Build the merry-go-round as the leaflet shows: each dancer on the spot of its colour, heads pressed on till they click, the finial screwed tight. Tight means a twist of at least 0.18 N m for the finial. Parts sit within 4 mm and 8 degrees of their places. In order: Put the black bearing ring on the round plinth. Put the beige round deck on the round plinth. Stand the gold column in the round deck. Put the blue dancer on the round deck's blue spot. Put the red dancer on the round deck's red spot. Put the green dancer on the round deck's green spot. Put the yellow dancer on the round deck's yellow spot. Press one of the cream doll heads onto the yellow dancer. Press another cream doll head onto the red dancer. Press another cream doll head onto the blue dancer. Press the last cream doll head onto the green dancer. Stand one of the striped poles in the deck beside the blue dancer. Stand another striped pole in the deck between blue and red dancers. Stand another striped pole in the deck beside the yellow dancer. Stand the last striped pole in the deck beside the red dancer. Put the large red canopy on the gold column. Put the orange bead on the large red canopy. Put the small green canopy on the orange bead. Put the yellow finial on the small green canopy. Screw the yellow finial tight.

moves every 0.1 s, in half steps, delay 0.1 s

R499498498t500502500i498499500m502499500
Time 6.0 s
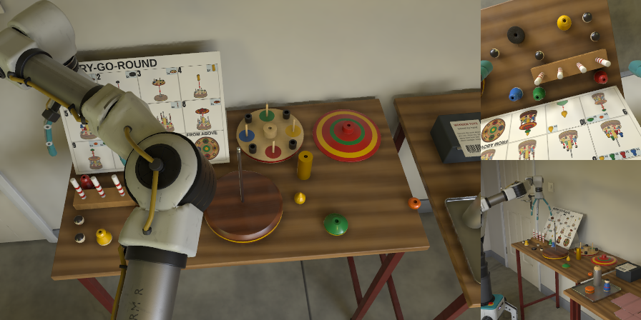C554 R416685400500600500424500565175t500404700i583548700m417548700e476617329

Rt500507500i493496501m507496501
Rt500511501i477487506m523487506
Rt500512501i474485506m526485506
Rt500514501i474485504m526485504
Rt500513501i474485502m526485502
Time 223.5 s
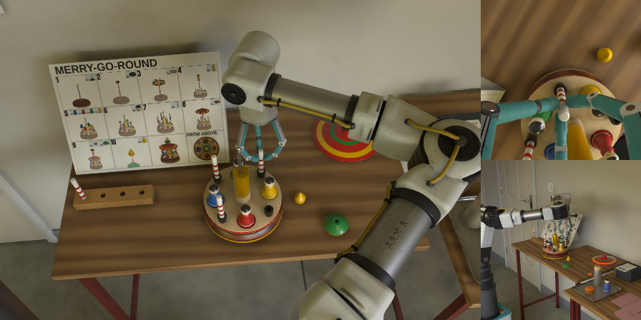C554 R505709406503600497512497401010t500491699i511506700m490506700e575638350

Rt500497500i502501500m498501500
Rt500492500i506503500m494503500
R499494498i504502500m495503500
R499476498t500495500m497502500
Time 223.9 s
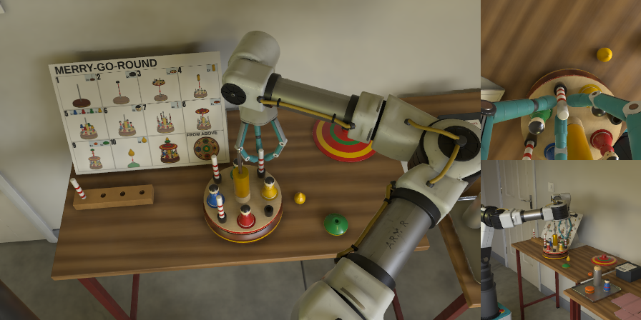C554 R505709406503600497512497401018t500486699i514508699m487508699e575638350

R499456498
R496432498500506500500i501500500
R491420496500512500500e491466501
R471422494502516499500
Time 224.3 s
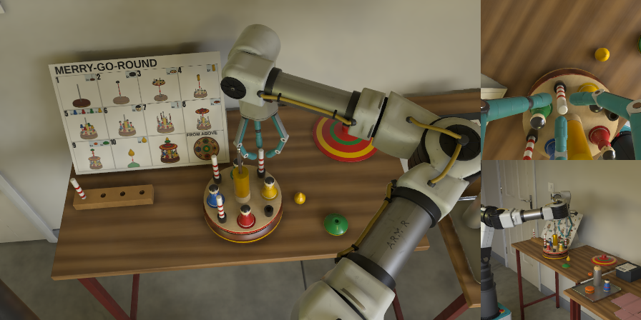C554 R505704406502600497511497401025t500481699i516509699m484509699e575636350

R445434491502518499500
R410452487500520500500
R378466485500524500500e426468543
R359478484501526502500e411470550
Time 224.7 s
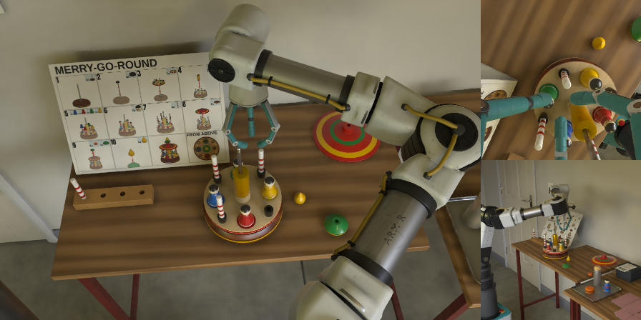C554 R499693405502600498502498400025t500481699i517509699m484509699e570631353

R348488481501528502500e402474551
R346496479501530502500e397480549
R345502480501530502500e392484545
R345506480503530501500e383486543
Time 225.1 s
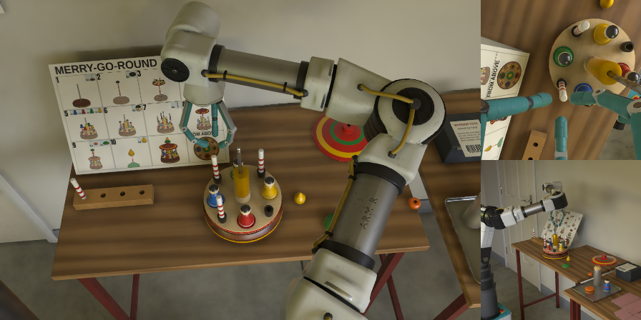C554 R476691403502600497487498401025t500481699i517509699m484509699e555626361

R345512480503528501500e379486537
R345514480503528501500
R346516479501528502500
R346520479502530503500e375502523
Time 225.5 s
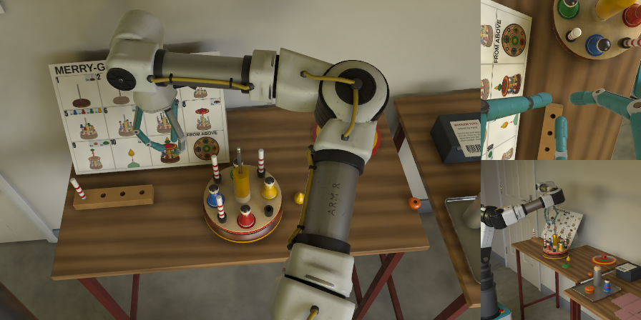C554 R452693401502600498472499404025t500481699i517509699m484509699e535623368

R348524481502530503500e370506514
R348528481504528502500e366506507
R348530481503528501500
R350536482503528501500
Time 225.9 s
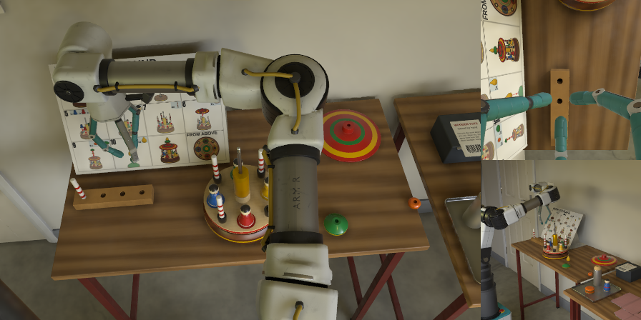C554 R428696399501600498457499410025t500481699i517509699m484509699e514623371

R352542481503530501500
R360552483503528501500e365534482
R372558482504526502500e374536479
R402558485504522502500
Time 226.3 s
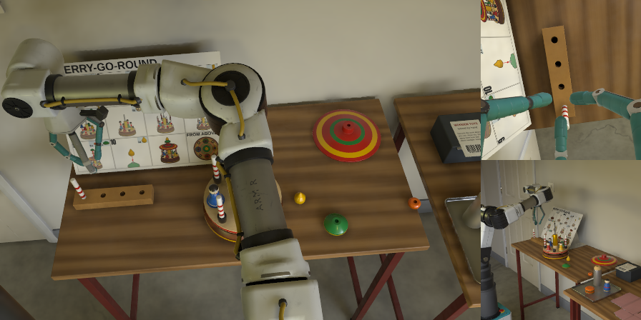C554 R405703397501600499443500418025t500481699i517509699m484509699e492627370

R434552489504518502500
R465536493
hold
hold
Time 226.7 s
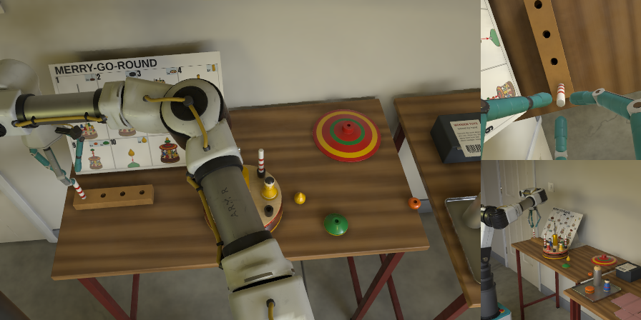C554 R392712396501600500435500424025t500481699i517509699m484509699e479631367

R499500498500500500500
hold
hold
R499512498
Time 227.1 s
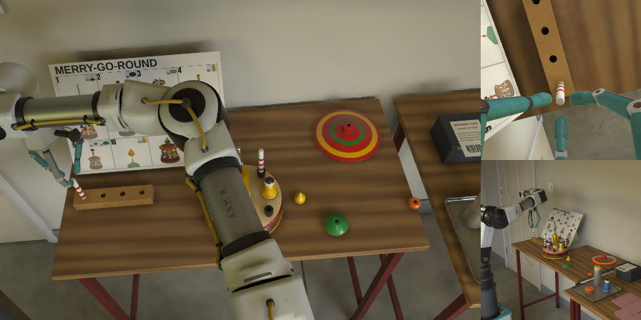C554 R391712396500600500434500425025t500481699i517509699m484509699e479632367

R500524500
R502540499
R502548499
R501544497
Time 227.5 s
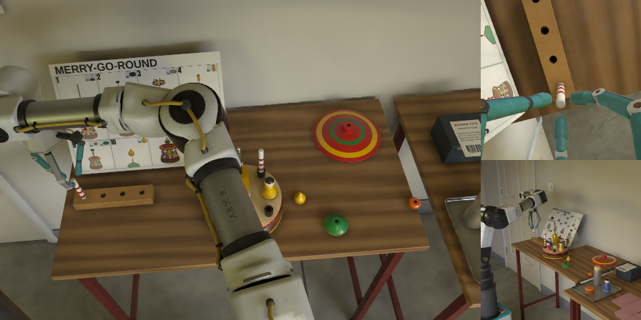C554 R391716396500600500434500425025t500481699i517509699m484509699e479634368

R499534498
hold
hold
hold
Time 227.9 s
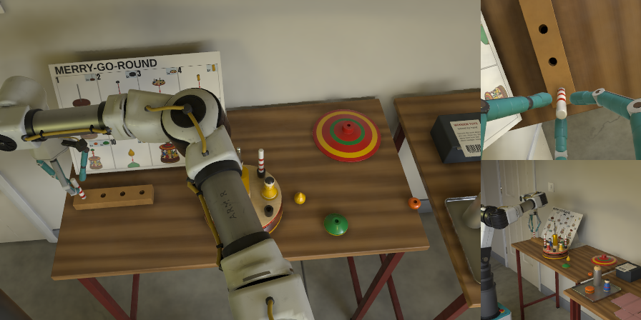C554 R392722396500600500434500425025t500481699i517509699m484509699e479637368

hold
hold
Rt500505500i495498500m504498500
Rt500510500i491495500m509495500
Rt500503499i495498499m504497499
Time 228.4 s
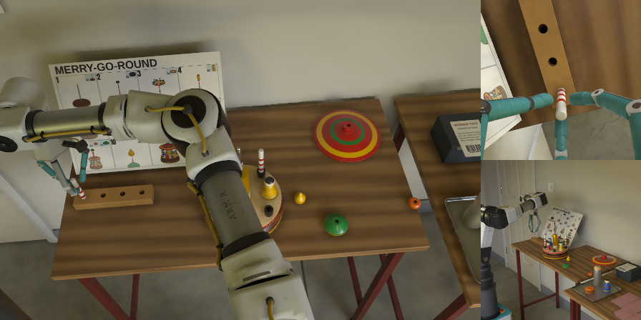C554 R392722396500600500434500425019t500484699i514508699m486508699e479638368

Rt500500501i499500500m500500501
Rt500499500i499500500m499500500
Rt500505499i494496498m506497498
Rt500510496i488493495m513493495
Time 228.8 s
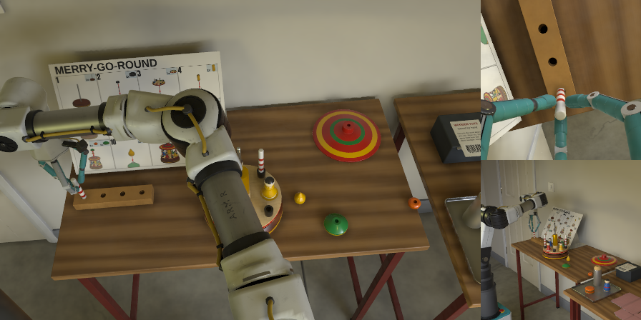C554 R392722396500600500434500425012t500487699i510506699m489506699e479638368

Rt500499500i501500500m499501500
Rt500502500i496498499m504497499
Rt500507498i490494496m510494496
Rt500512496i486492494m514491494
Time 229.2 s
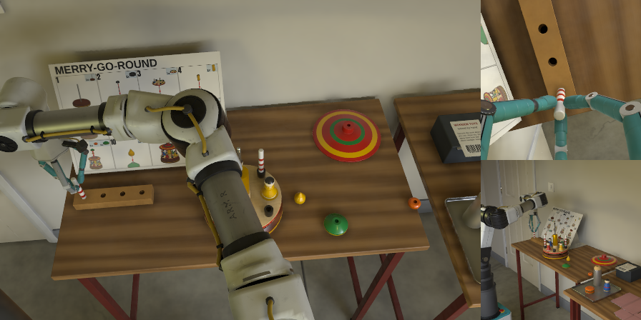C554 R392722396500600500434500425009t500488699i508505698m491505699e479638368

hold
R498492497t500510496i487493495e493494497
R498480497
R501456497
